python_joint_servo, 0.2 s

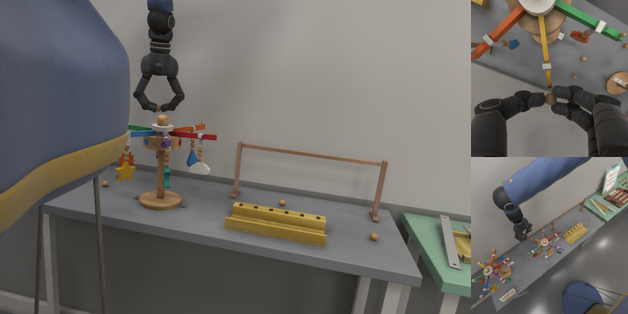R joints 105 11 -113 93 -66 8 62, 796 84 242, 10 5 -99, -35 94 1, 8, tips 0 -18 158, 15 13 159, -15 14 161. Torso joints 780. Base. Camera -210 -390 404, 94 20 -26, 23 -97 9
arm.servo_j([1.835, 0.198, -1.970, 1.632, -1.152, 0.140, 1.083])
arm.gripper.move(0.008)
arm.move_thumb(0.000, -0.018, 0.158)
arm.move_index(0.015, 0.013, 0.159)
arm.move_middle(-0.015, 0.014, 0.161)
torso.move(0.780)
base.move(0.000, 0.000, 0.000)

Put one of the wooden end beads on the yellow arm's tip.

arm.servo_j([1.834, 0.202, -1.969, 1.641, -1.151, 0.135, 1.088])
arm.gripper.move(0.005)
arm.move_thumb(0.000, -0.015, 0.158)
arm.move_index(0.015, 0.012, 0.159)
arm.move_middle(-0.015, 0.011, 0.159)
